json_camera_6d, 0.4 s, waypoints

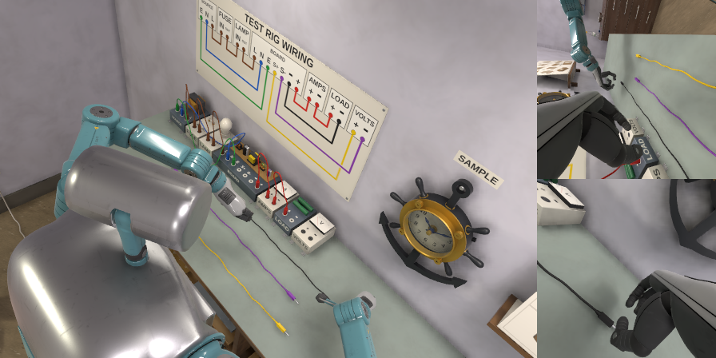R 243 383 1189, -9 64 76, 74 -47 48, 10, tips 17 29 106, 18 65 108, 6 43 74. L -74 99 1262, 31 32 89, -65 -61 45, 16, tips 15 -25 124, 15 -69 125, 7 -44 74. Base. Camera 1136, 13 -67 -73
{"right": {"position": [0.243, 0.383, 1.189], "rotation": [-0.667, -0.607, 0.433, 0.740, -0.470, 0.481], "gripper": 0.010, "thumb": [0.017, 0.029, 0.106], "index": [0.018, 0.065, 0.108], "middle": [0.006, 0.043, 0.074]}, "left": {"position": [-0.074, 0.099, 1.262], "rotation": [-0.689, 0.725, -0.020, -0.655, -0.610, 0.446], "gripper": 0.016, "thumb": [0.015, -0.025, 0.124], "index": [0.015, -0.069, 0.125], "middle": [0.007, -0.044, 0.074]}, "base": [0.000, 0.000, 0.000]}

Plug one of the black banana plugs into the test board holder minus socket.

{"right": {"position": [0.237, 0.415, 1.222], "rotation": [-0.660, -0.610, 0.438, 0.746, -0.465, 0.476], "gripper": 0.010, "thumb": [0.018, 0.029, 0.106], "index": [0.018, 0.065, 0.108], "middle": [0.006, 0.044, 0.074]}, "left": {"position": [-0.074, 0.099, 1.262], "rotation": [-0.689, 0.725, -0.020, -0.655, -0.610, 0.446], "gripper": 0.016, "thumb": [0.015, -0.025, 0.124], "index": [0.016, -0.069, 0.125], "middle": [0.007, -0.044, 0.075]}, "base": [0.000, 0.000, 0.000]}
